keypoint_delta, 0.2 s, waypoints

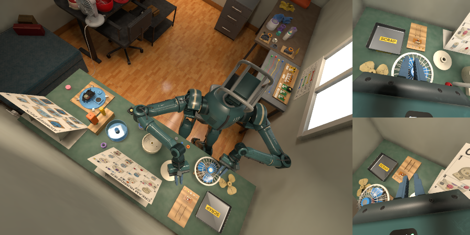R 198 994 39, 15 70 -69, -98 1 -21, 15. L 464 1042 94, -39 71 -58, -84 -1 55, 13. Base. Camera 1273, 17 91 39, 98 -18 0

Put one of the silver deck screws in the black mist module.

R507506490500504503500504503 L500500500 B500500500
